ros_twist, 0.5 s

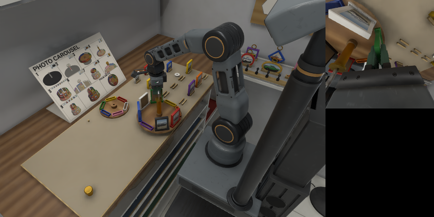R 451 -81 114, 0 0 -100, 64 -77 0, 9. Base. Camera -9 590 770, 39 -61 -69, -85 -53 -1

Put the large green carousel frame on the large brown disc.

twist: {linear: {x: 0.000, y: 0.000, z: -0.013}, angular: {x: 0.00, y: 0.00, z: 0.00}}
gripper: {position: 0.000}
cmd_vel: {linear: {x: 0.000, y: 0.000}, angular: {z: 0.000}}
